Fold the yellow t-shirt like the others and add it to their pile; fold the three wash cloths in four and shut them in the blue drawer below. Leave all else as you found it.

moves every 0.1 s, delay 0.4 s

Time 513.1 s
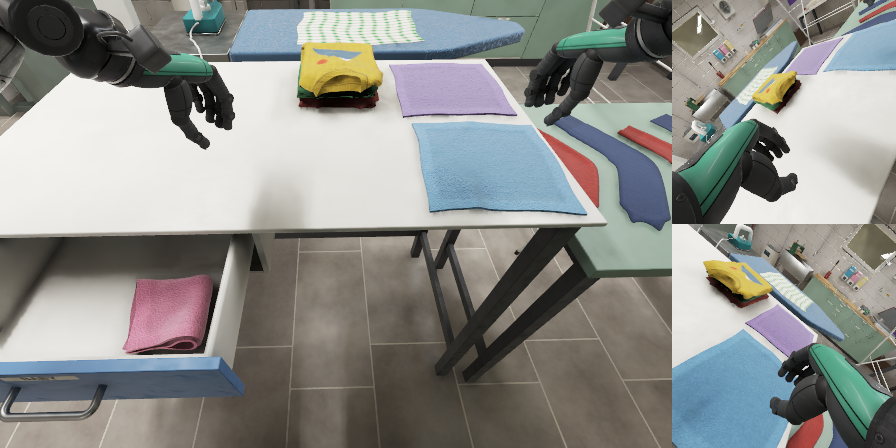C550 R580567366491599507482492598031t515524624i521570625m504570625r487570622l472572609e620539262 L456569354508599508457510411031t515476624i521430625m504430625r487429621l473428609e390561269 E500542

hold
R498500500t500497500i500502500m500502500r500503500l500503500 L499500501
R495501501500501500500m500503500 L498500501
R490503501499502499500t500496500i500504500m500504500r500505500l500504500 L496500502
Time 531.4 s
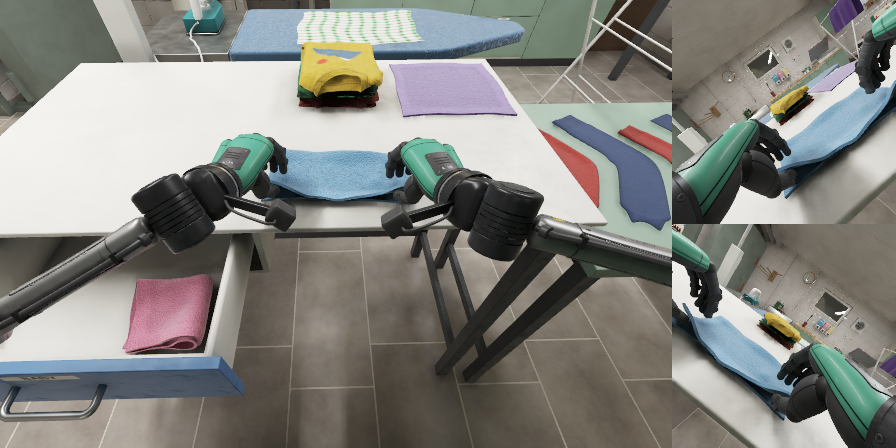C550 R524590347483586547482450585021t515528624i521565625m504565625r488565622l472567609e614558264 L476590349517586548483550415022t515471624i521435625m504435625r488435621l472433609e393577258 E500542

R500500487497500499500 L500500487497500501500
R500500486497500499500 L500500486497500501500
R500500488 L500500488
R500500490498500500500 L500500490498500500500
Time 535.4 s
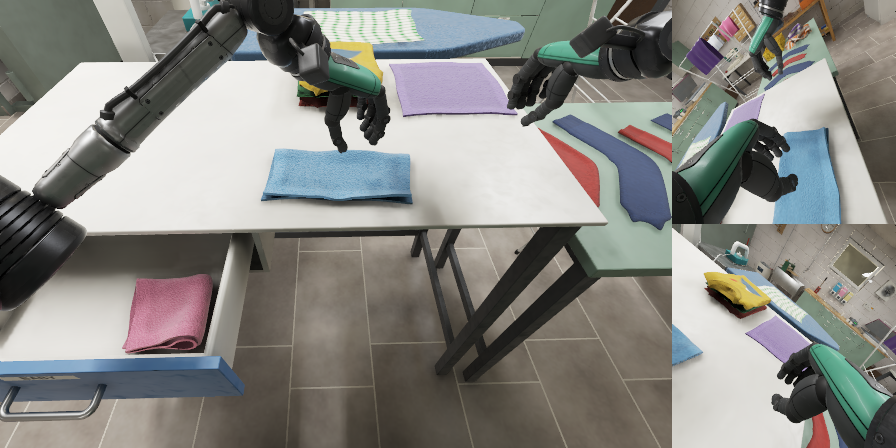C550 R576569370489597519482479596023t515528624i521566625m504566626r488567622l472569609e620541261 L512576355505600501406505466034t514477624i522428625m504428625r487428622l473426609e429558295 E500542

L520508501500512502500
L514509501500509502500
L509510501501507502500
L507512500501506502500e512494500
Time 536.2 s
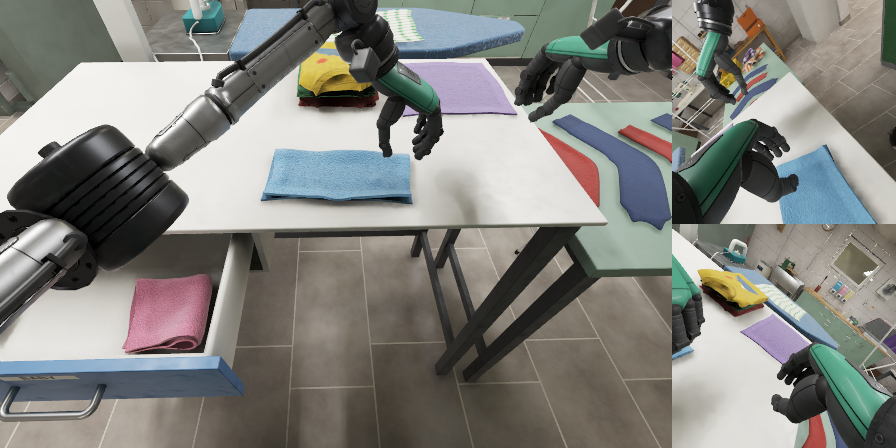C550 R578569371489598519482480596022t515528624i521565626m504565626r488567622l472569609e620541261 L528582357497600500400497499035t515478624i522428625m504428625r487428622l473425609e451550298 E500542

Le500499500
hold
hold
hold
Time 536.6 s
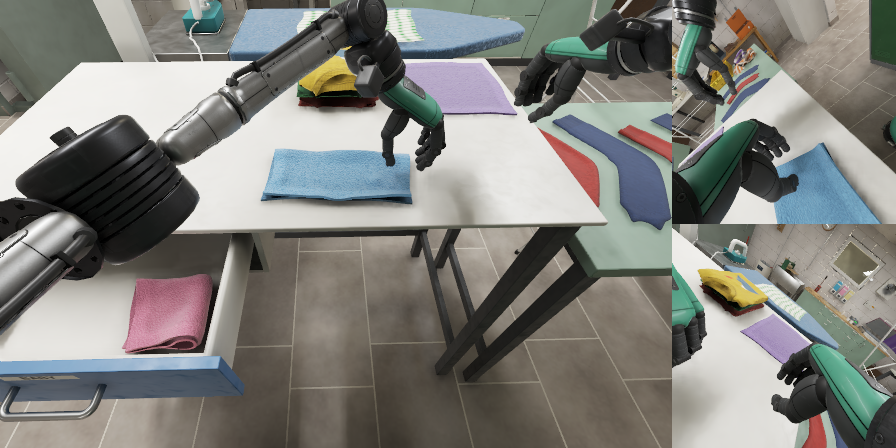C550 R578569371489598519482480596022t515528624i521565626m504565626r488567622l472569609e620542261 L530587357495600500400495505035t515478624i522428625m504428625r487428622l473425609e454548299 E500542

L500502499500501500500
L501504499
L502506499500502500500e503497500
L502508499500503500500e504496500
L502508499500503500500e504497500
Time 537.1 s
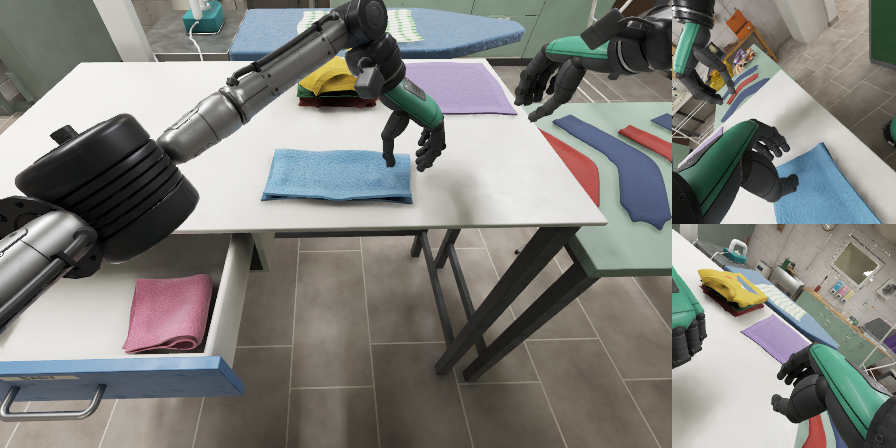C550 R578569371489598519482480596022t515528624i521565626m504565626r488567622l472569609e620541261 L530588357495600500400495505035t515478624i522428625m504428625r487428622l473425609e455548299 E500542

L501509499500502500500e503500500
L500507501e501499500
L500505500e500499500
hold
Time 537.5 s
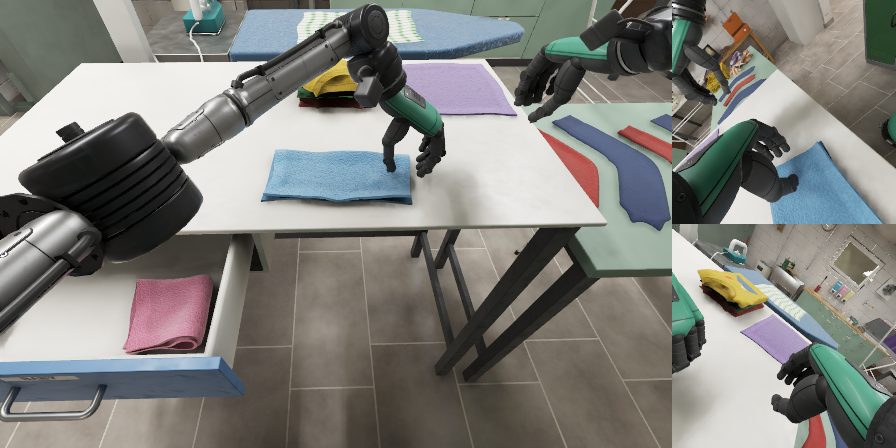C550 R578569371489598519482480596022t515528624i521565626m504565626r488567622l472569609e620541261 L530591357495600500400495508035t515478624i522428625m504428625r487428622l473425609e456547299 E500542

Lt499498500i499502500m500502500r500503500l499502500
Lt500496500m500501500r500506500l499506500
L499502501t501487497i499506499m500503499
L498502501t500496500i500503500m500504500r500502500l500503500e496497501
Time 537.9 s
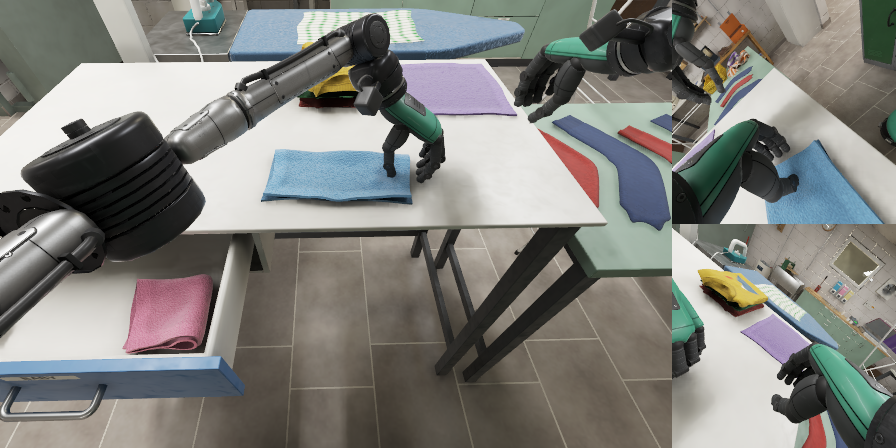C550 R578569371489598519482480596022t515528624i521565626m504565626r488567622l472569609e620542261 L531593357495600500401495509035t515478624i522428625m504428625r487428622l473425609e456547299 E500542

L497502500t500496500m500501500r500502500l500503500e494496502
L496501500t501485496i500507498m500504499r500503500e494497502
L495501500t503471489i500516495m500509497r500504500l500504500e495499501
L496501500t504468486i500518494m500510497e495500501
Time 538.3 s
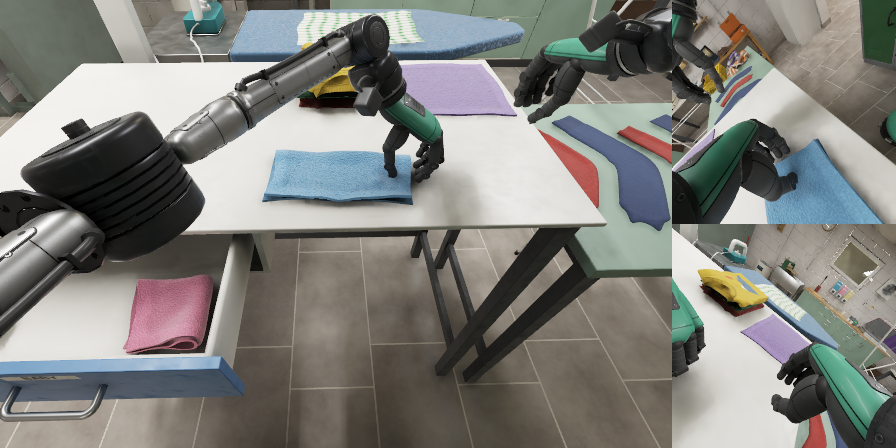C550 R578569371489598519482480596022t515528624i521565626m504565626r488567622l472569609e620542262 L531593357494600500401494509026t515473623i520433625m504431625r487433622l472431609e456547299 E500542

L496501501i500514495m500509497r500503500l500503500
L495500501t503480490i499515495m500507498r500504500l500504500
L495500500500501500500t503480490i498516495m500507499r500504500l500504500
Lt503480489i498517494r500504500l500504500
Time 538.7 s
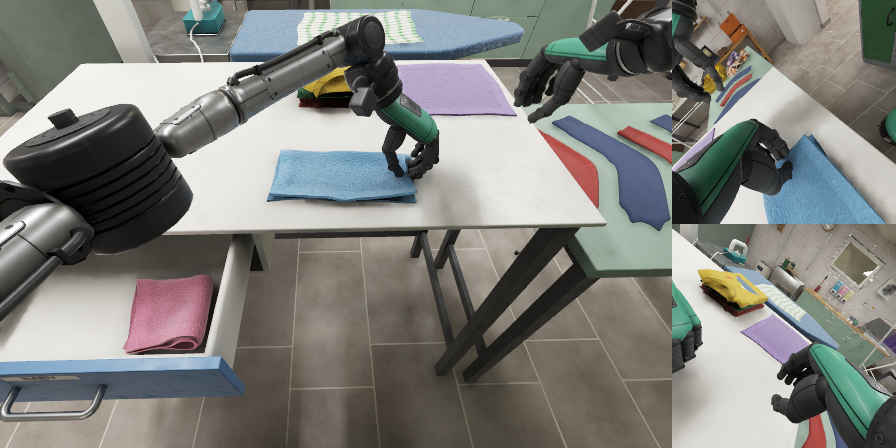C550 R578569371489598519482480596022t515528624i521565626m504565626r488567622l472569609e620542261 L529594357494600500401494509003t516456619i521440623m504437623r487436622l472434609e454545299 E500542

L498501500t503478488i499519493m501507498r500504500l500503500
Li500519493m501508498l500503500
Lt504477488r500502500
Lt504476487i499520492m500508497r500502500l500502500
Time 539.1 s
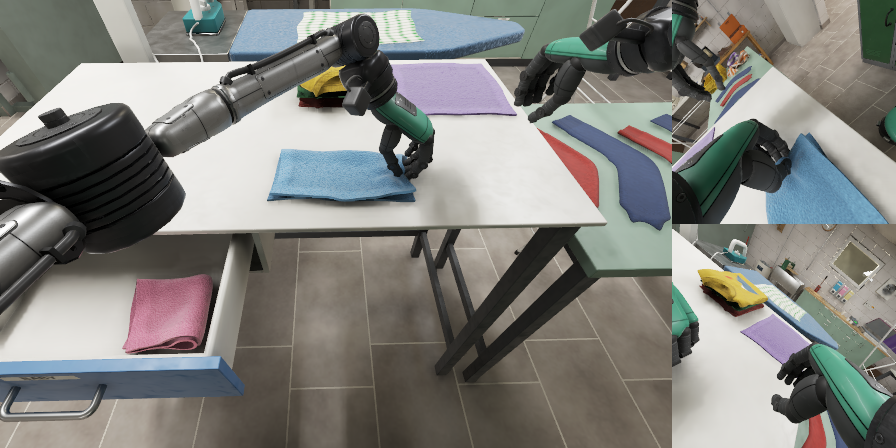C550 R578569371489598519482480596022t515528624i521565626m504565626r488567622l472569609e620542261 L527593357495600500401495510000t516455620i520440624m504442623r487441622l472439609e452545299 E500542

L499501500i499521492m500509496r500502500l500502500
Lt504475486r500502500
Ll500502500
Lt503474486m501509496r500502500
Li496520491m501510496
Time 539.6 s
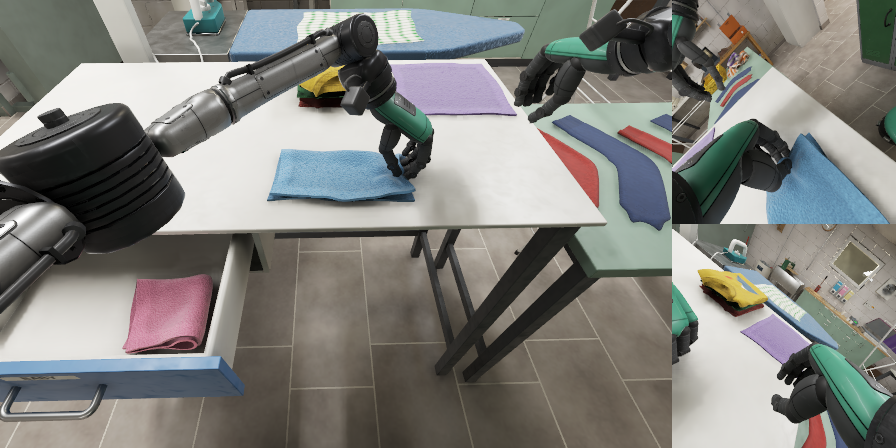C550 R578569371489598519482480596022t515528624i521565626m504565626r488567622l472569609e620542261 L527593357495600500401495510000t516455620i520440625m504443624r487444622l472442609e452545299 E500542

Ll500501500
L499499500500500499500r500501500l500501500
L498496500500499498500t503474485i490517493m501511495r500501500
L497491500500499496500i490516493l500501500
